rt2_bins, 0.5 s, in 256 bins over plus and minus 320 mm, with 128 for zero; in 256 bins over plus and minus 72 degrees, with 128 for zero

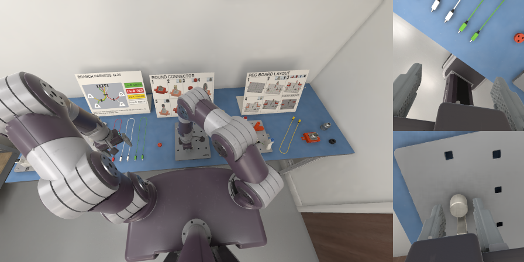R 363 17 38, 0 0 -100, 100 -1 0, 39. L 306 345 226, 0 0 -100, 45 -89 0, 94. Base. Camera 8 -4 877, 49 -5 -87, -9 -100 0

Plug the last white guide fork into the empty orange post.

0 128 128 121 128 128 128 149 128 128 128 128 128 128 0 128 128 128
